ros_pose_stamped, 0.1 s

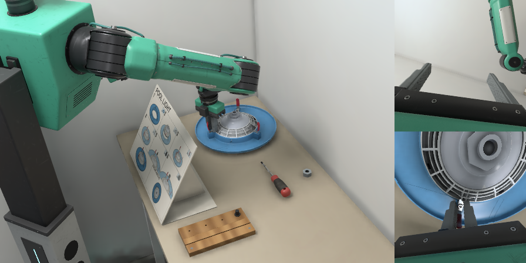R 558 -247 47, 0 -1 -100, -25 -97 1, 13. L 412 -59 407, 57 -78 27, 14 -23 -96, 110. Base. Camera -864 -1083 1202, 69 44 -58, 47 -88 -10
right_pose: {position: {x: 0.5577, y: -0.2474, z: 0.0466}, orientation: {x: 0.992, y: -0.128, z: 0.001, w: 0.003}}
right_gripper: {position: 0.0132}
left_pose: {position: {x: 0.4122, y: -0.0592, z: 0.4068}, orientation: {x: -0.195, y: 0.574, z: -0.758, w: 0.240}}
left_gripper: {position: 0.1100}
base: {forward: 0.0000, left: 0.0000, turn_left: 0.000}

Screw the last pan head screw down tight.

right_pose: {position: {x: 0.5582, y: -0.2469, z: 0.0465}, orientation: {x: 0.992, y: -0.128, z: 0.001, w: 0.003}}
right_gripper: {position: 0.0003}
left_pose: {position: {x: 0.4123, y: -0.0592, z: 0.4068}, orientation: {x: -0.195, y: 0.574, z: -0.758, w: 0.240}}
